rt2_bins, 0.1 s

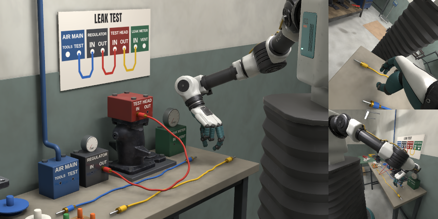R 194 -499 871, 0 0 -100, -63 78 0, 33, tips 15 23 124, 24 71 125, 6 71 125, -10 41 66, -21 39 59. Base. Camera 601 1272 1411, -13 -97 -22, -99 13 1

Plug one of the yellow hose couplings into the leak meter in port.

0 127 128 128 128 128 128 169 128 128 128 128 128 128 128 128 128 128 128 128 128 128 128 129 129 120
